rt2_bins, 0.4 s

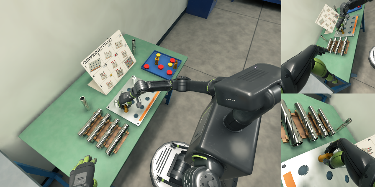R 533 -25 71, 0 0 -100, 83 56 0, 16, tips 15 31 125, 23 62 125, 5 62 125, -10 43 56, -22 42 51. L 371 387 337, 0 -1 -100, -71 71 -1, 96, tips 15 12 123, 21 -106 124, 4 -106 125, -13 -107 122, -28 -104 102. Base. Camera 194 352 977, 28 -48 -83, -86 -50 0

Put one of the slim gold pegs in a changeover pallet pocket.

0 127 128 124 128 128 128 252 127 122 130 129 131 129 128 131 130 128 128 128 128 128 128 128 128 128 128 128 128 0 128 128 128 128 128 128 128 128 128 128 128 128 128 128 128 128 128 128
